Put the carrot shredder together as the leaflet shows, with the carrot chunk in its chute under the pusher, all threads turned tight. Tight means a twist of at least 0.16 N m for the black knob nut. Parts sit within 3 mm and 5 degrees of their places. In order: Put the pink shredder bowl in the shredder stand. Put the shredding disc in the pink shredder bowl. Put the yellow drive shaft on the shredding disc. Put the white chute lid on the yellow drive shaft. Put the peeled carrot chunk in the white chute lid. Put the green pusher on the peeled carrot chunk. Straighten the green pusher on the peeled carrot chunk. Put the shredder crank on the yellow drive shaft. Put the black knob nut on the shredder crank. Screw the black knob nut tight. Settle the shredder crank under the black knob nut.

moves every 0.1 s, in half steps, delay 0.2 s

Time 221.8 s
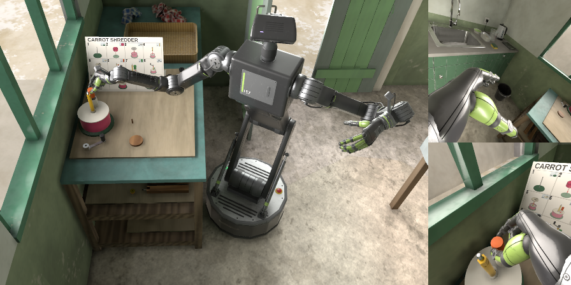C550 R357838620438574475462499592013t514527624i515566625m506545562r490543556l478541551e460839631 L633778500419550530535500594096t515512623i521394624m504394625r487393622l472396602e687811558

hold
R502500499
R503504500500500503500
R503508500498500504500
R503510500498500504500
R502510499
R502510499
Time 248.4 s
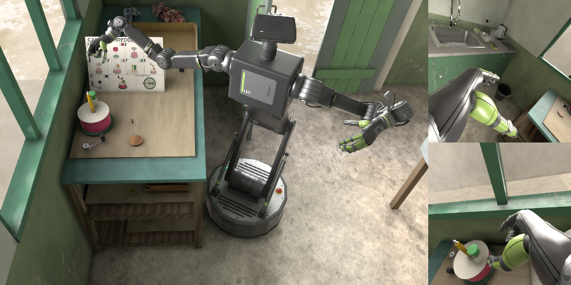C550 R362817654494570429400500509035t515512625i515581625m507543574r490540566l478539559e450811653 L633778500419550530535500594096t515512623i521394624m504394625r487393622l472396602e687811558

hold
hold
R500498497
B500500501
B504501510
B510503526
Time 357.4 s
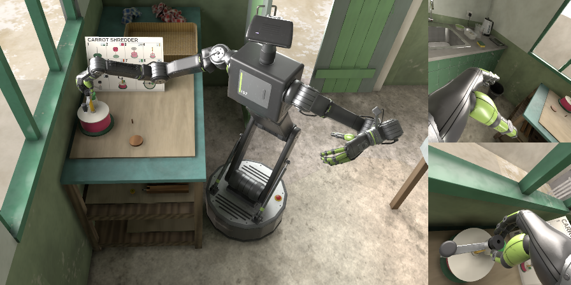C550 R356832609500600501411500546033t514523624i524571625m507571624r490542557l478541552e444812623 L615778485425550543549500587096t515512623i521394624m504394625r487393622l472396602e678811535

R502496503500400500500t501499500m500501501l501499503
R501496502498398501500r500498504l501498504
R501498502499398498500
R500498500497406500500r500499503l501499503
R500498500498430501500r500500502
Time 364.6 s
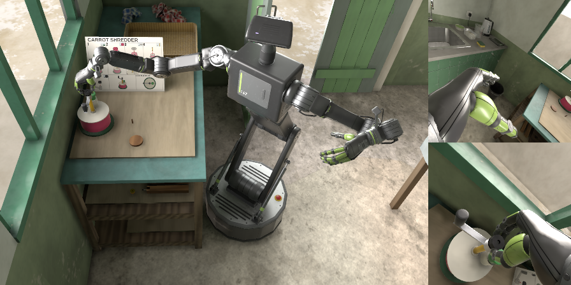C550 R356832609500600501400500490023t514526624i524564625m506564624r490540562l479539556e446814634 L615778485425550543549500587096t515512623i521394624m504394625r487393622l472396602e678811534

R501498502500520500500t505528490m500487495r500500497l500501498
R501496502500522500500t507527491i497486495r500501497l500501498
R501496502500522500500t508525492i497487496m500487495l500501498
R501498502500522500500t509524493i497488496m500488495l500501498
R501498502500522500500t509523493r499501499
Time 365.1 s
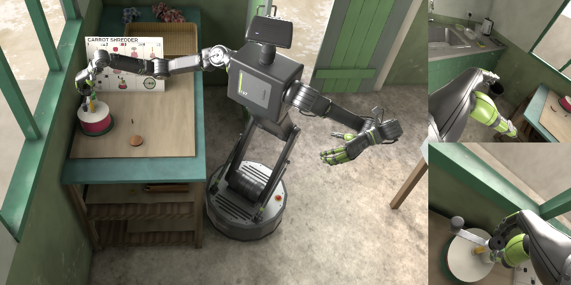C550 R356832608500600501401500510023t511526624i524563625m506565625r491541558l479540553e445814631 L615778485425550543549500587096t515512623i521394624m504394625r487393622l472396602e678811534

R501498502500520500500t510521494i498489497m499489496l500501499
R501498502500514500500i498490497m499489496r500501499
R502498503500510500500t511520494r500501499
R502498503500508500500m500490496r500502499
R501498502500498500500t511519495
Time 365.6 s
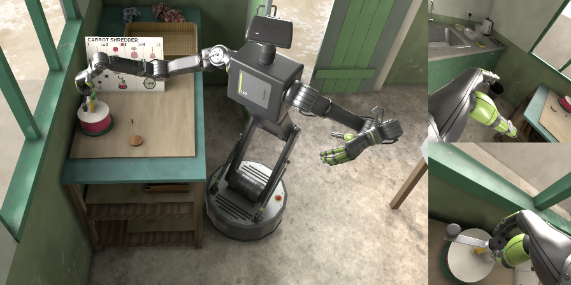C550 R356832608500600500403500524023t511526624i525563625m506565625r490542556l478542551e445814629 L615778485425550543549500587096t515512623i521394624m504394625r487393622l472396602e678811534

Rt511519495
R501498502500500500500
hold
hold
R504496502t509516496i498492497m500492497
R507496502t503506499i499497499m500497499
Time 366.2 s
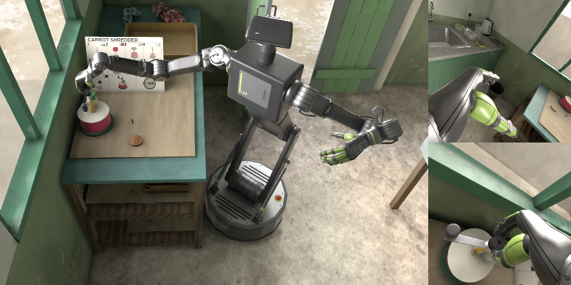C550 R356832608500600501403500523023t513526624i525563625m506565625r490543556l478542551e445814629 L615778485425550543549500587096t515512623i521394624m504394625r487393622l472396602e678811534

Rt500499500i500501500m500501500
Rt499496500i500502500m500502500
R504496502t499495500i500504500m500504500
Rt501493500i500509499m500507499r500499502l500499501
Rt502496500i499509499r500498506l501498505
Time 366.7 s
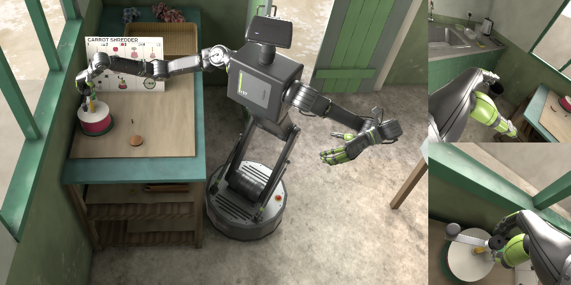C550 R357832609500600500403500524031t513523624i526568626m507569626r490543556l478542551e445814629 L615778485425550543549500587096t515512623i521394624m504394625r487393622l472396602e678811534

Rt502499500i498506500m500503500r500498504l500499504
Ri498501501r500497504l501498504
Ri499498501r500498504l501498503
Ri500498500l501499503
hold
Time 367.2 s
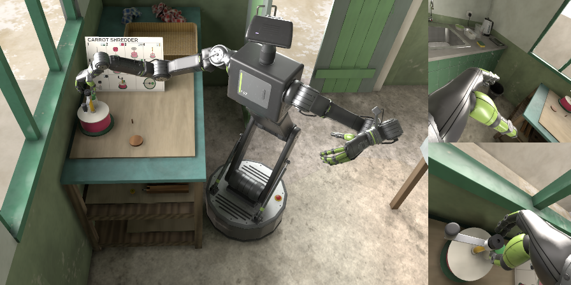C550 R357832609500600501403500524040t515520624i524575626m507574625r490539563l479539557e445814629 L615778485425550543549500587096t515512623i521394624m504394625r487393622l472396602e678811534

Rr500501502
Rl500500501
R502500499
hold
R500498500
hold
Rt500497500i500503500m500503500
hold
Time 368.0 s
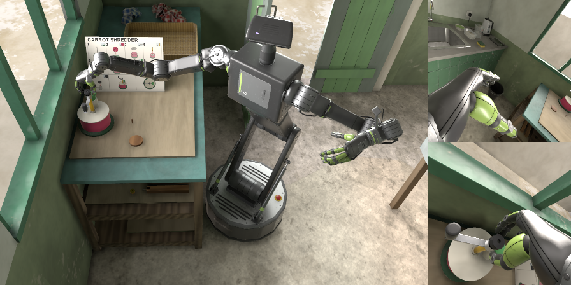C550 R357832608500600500403500524039t515520624i524574625m507574625r490540566l479539559e445814629 L615778485425550543549500587096t515512623i521394624m504394625r487393622l472396602e678811534

hold
hold
R500498493498498501500
R496496481496496501500
R495494466491492502500
R495494454484484502500
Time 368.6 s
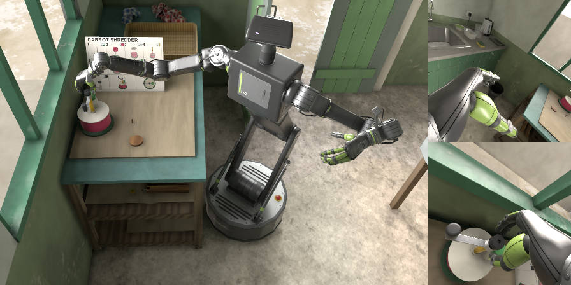C550 R356832607499600500403499523045t514517624i524577625m507577625r490540566l479539559e445814628 L615778485425550543549500587096t515512623i521394624m504394625r487393622l472396602e678811534

R499496453478478504500
R504498462477476502500
R508500464478478501500
R507500457480482500500
R506502455486488501500
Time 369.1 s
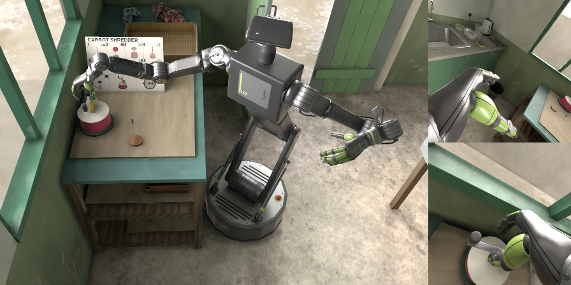C550 R356831596499599483400500506045t514517624i524577625m507577625r490540566l479539559e446816626 L615778485425550543549500587096t515512623i521394624m504394625r487393622l472396602e678811534

R502500463
R502500476
hold
hold
hold
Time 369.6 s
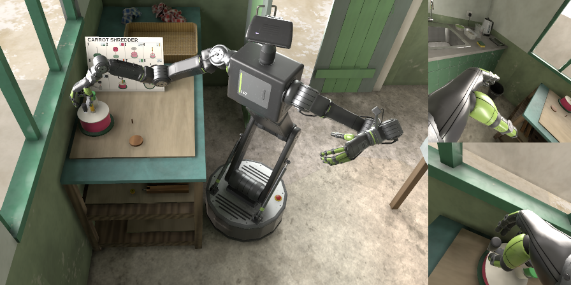C550 R357832586500597475400500499045t514517624i524577625m507577625r490540566l479539559e446817622 L615778485425550543549500587096t515512623i521394624m504394625r487393622l472396602e678811534

hold
hold
R500498503
hold
hold
hold
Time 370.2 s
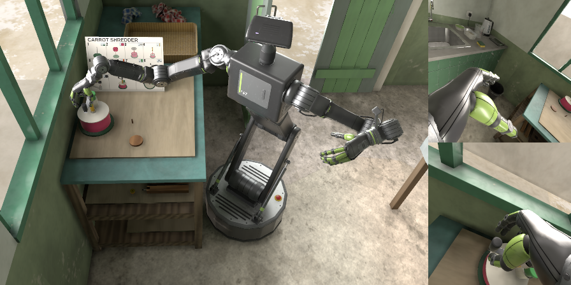C550 R356832586500597475400500499045t514517624i524577625m507577625r490540566l479539559e446817623 L615778485425550543549500587096t515512623i521394624m504394625r487393622l472396602e678811534

R504498502t501512500i500488500m500488500
R506498501
R506498501t500511500i500488500m500488500
R506498501t500504500m500495500
Ri500496500m500496500
R503500500i499498499m500499499
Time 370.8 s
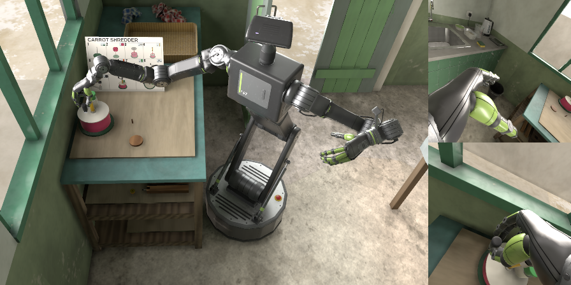C550 R357832586500597475400500499020t515529624i524564626m507564625r490540566l479539559e446818623 L615778485425550543549500587096t515512623i521394624m504394625r487393622l472396602e678811534

Rt501505499i499497499m500497499r500500499l500501499
Rt501510497i499496498m499496498r500500497l501500497
Rl501500497
Rt501510497i499494498m500495498r500500497l501500497
Ri499493499r500500497l501500497
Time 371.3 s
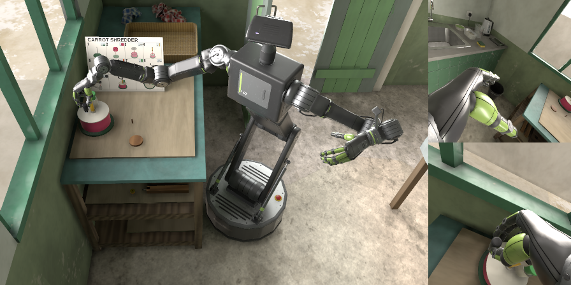C550 R358832586500597475400500499018t515530624i524563625m506562625r490540564l479539557e446818623 L615778485425550543549500587096t515512623i521394624m504394625r487393622l472396602e678811534

Rt500506499i500495499m500497499r500500497
Rr500500497l500500498
Rr500501497l500501498
Rt501505499i499497500m500498500r500501499
Rt500502500i500499500m500499500r500500501l500500501
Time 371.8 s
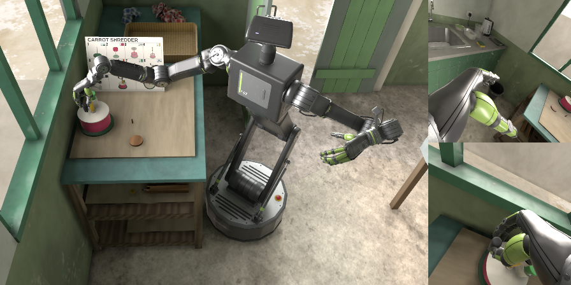C550 R358832586500597475400500499017t515529624i524562625m506561625r491540559l479539553e446818623 L615778485425550543549500587096t515512623i521394624m504394625r487393622l472396602e678811534

R501498502497500500500t500499500i500501500m500501500
R501498502499500498500t500497500i500503500m500503500
Rt500495500i500505500m500505500
Rt500489500i500512500m500512500r500500502l500500502
R500494503t500493500r499500504
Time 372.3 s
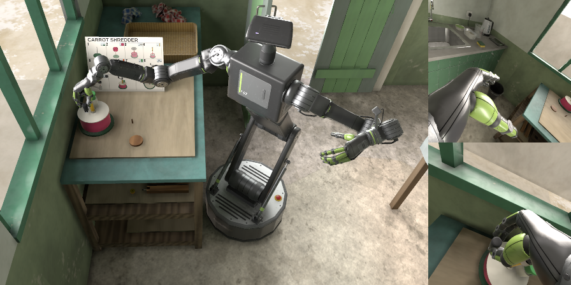C550 R358832586501597474400500499024t515526624i524565626m506565625r491540560l479539554e446818623 L615778485425550543549500587096t515512623i521394624m504394625r487393622l472396602e678811534

R500474507t500496500i499506500
R501448512501500502500r500501503l500500502
R502420519r500500502
R503404518497498500500r500500502l500500502
R510398503490494500500l500500502
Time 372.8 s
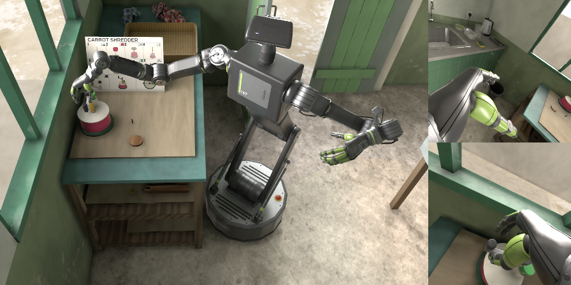C550 R358822589500597475400500499041t515519624i523575626m506575625r490540564l479539557e444813623 L615778485425550543549500587096t515512623i521394624m504394625r487393622l472396602e678811534

R518400484483490500500r500500501
R525408464476488498500
R529414448472486496500l501500501
R530418440471484494500
R530424440471484494500
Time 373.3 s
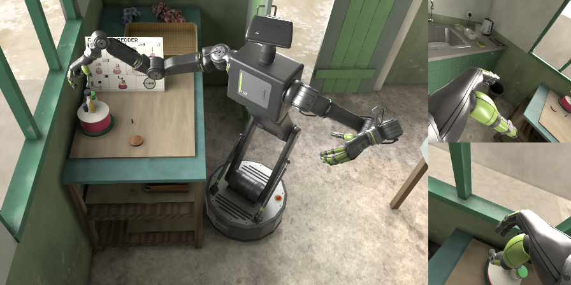C550 R362796582504591459400500490041t515519624i523575626m506575625r490540566l479539559e441801618 L615778485425550543549500587096t515512623i521394624m504394625r487393622l472396602e678811534

R533434438474484495500
R533446438478488497500
R529462446483492498500
R521480459489494498500
R512492479
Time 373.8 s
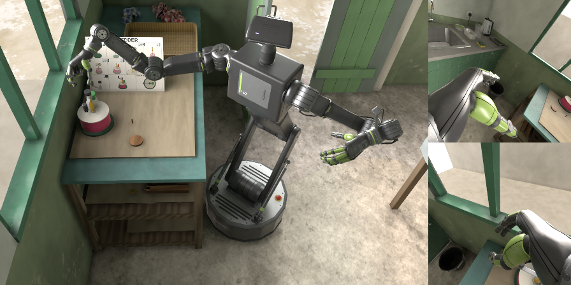C550 R371780564513580441402500478041t515519624i523575626m506575625r490540566l479539560e440796609 L615778485425550543549500587096t515512623i521394624m504394625r487393622l472396602e678811534

hold
R500498503499500498500
hold
hold
hold
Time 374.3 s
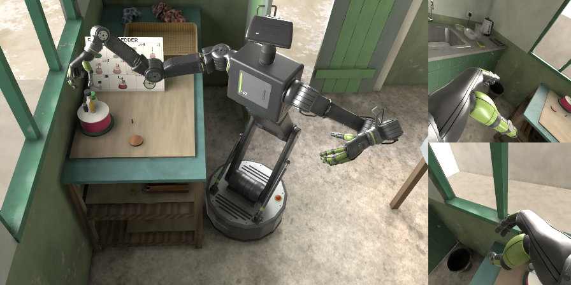C550 R372779561515578439403500477041t515519624i523575626m506575625r490540566l479539560e440795607 L615778485425550543549500587096t515512623i521394624m504394625r487393622l472396602e678811534

hold
hold
hold
hold
hold
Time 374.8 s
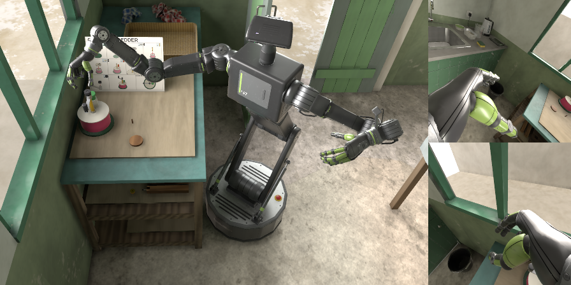C550 R372779561515578439403500477041t515519624i523575626m506575625r490540566l479539560e440796607 L615778485425550543549500587096t515512623i521394624m504394625r487393622l472396602e678811534

hold
hold
hold
hold
hold
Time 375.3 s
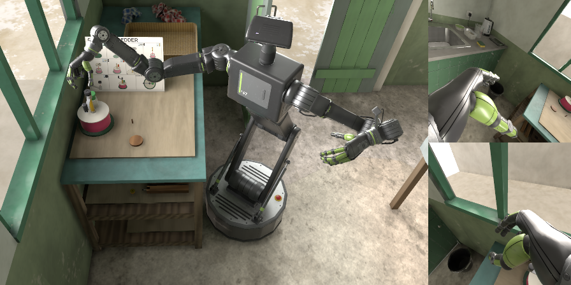C550 R372779561515578439403500477041t515519624i523575626m506575625r490540566l479539560e440796607 L615778485425550543549500587096t515512623i521394624m504394625r487393622l472396602e678811534

done
